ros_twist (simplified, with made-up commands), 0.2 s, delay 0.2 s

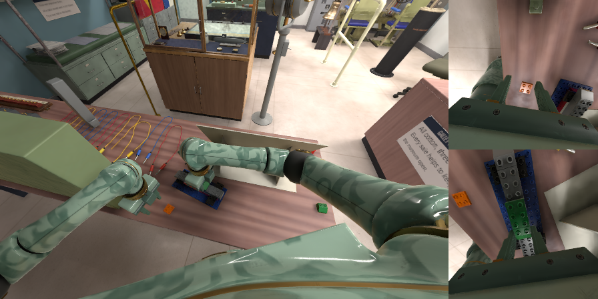R 389 3 70, 0 0 -100, 77 -64 0, 30. L 358 198 61, -1 0 -100, 80 -60 -1, 49. Base. Camera 124 -17 612, 60 -14 -79, -23 -97 0

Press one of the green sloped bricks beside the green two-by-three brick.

right_twist: {linear: {x: -0.002, y: -0.001, z: 0.000}, angular: {x: 0.00, y: 0.00, z: 0.00}}
right_gripper: {position: 0.041}
left_twist: {linear: {x: 0.000, y: 0.000, z: 0.000}, angular: {x: 0.00, y: 0.00, z: 0.00}}
left_gripper: {position: 0.049}
cmd_vel: {linear: {x: 0.000, y: 0.000}, angular: {z: 0.00}}
